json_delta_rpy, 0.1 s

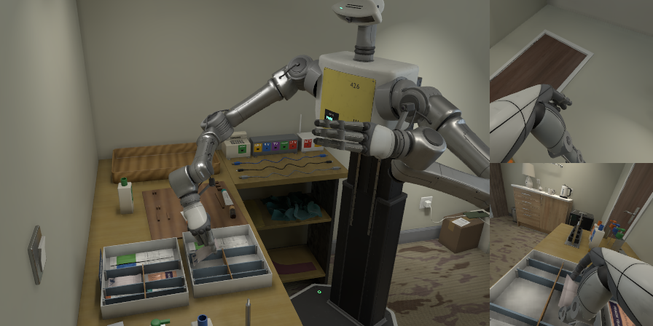R 615 -74 97, -29 19 -94, 49 87 3, 37, tips 12 12 134, 16 81 135, 7 49 68, -11 47 60. L 593 328 609, 54 -84 -2, -79 -50 -35, 104, tips 9 10 133, 25 -112 135, 7 -113 135, -11 -113 131. Base. Camera 1276 918 930, -56 -71 -41, -79 62 1

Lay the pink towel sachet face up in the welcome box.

{"right": {"position": {"x": -0.9, "y": -0.7, "z": -7.4}, "rotation": {"roll": 0.0, "pitch": -0.2, "yaw": 0.0}, "grip": 0.21}, "left": {"position": {"x": -0.7, "y": -0.8, "z": 0.5}}}
